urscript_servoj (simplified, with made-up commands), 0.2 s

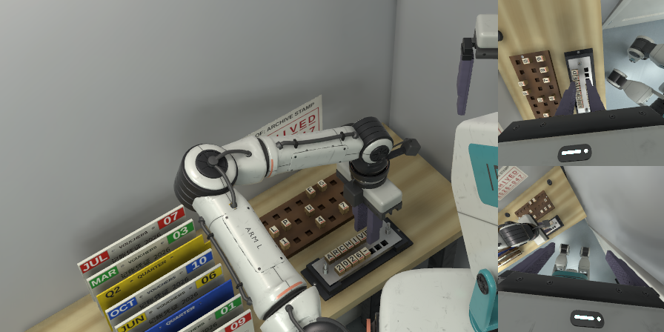R joints 145 0 -119 52 149 -107 46, 439 -32 1189, 0 0 -100, 0 -100 0, 128. L joints 113 40 -117 108 104 -74 11, 434 177 849, 0 0 -100, -77 -63 0, 26. Torso joints 270. Camera -490 201 2149, 63 13 -76, 10 -99 -9
right: servoj([2.5363, 0.0073, -2.0817, 0.9089, 2.5927, -1.8650, 0.7958])
right: rq_move(0)
left: servoj([1.9792, 0.6922, -2.0411, 1.8880, 1.8156, -1.2900, 0.2004])
left: rq_move(204)
set_torso([0.270])

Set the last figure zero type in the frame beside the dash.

right: servoj([2.5371, 0.0067, -2.0814, 0.9055, 2.5929, -1.8676, 0.7952])
left: servoj([1.9390, 0.6308, -2.0322, 1.6852, 1.8484, -1.3116, 0.0617])
set_torso([0.269])
